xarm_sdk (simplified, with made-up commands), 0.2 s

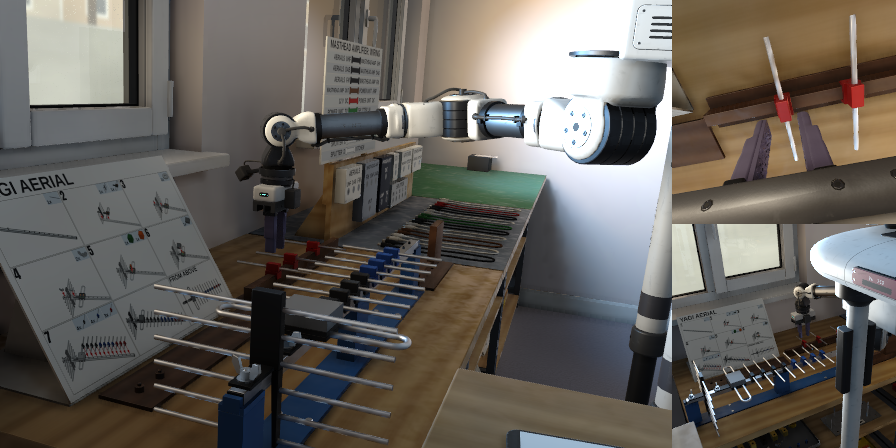R 809 -93 90, -1 0 -100, 1 -100 0, 29. Base. Camera 282 1065 410, 32 -92 -21, -94 -34 6
arm.set_servo_cartesian([809.1, -92.6, 89.5, -180.0, 0.3, 0.3])
arm.set_gripper_position(223)
base.move(0.0, 0.0, 0.0)

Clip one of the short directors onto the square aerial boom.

arm.set_servo_cartesian([810.1, -92.9, 68.5, -180.0, 0.2, 0.3])
